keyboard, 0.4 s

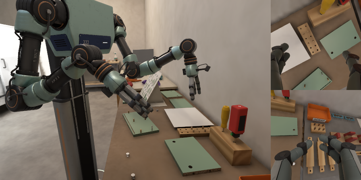R 21 174 427, 70 67 -23, 1 -33 -94, 14, tips 0 -16 145, 12 15 146, -12 15 147. L 284 229 747, 12 98 -15, -48 -7 -87, 120, tips 0 69 146, 12 -68 147, -12 -68 147. Base. Camera 458, -1 25 97, 100 4 0

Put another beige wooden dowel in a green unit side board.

L> a2 f89 w20 i6 j4 x28 thumb 0 -5 0 index 0 12 0 middle 0 12 0
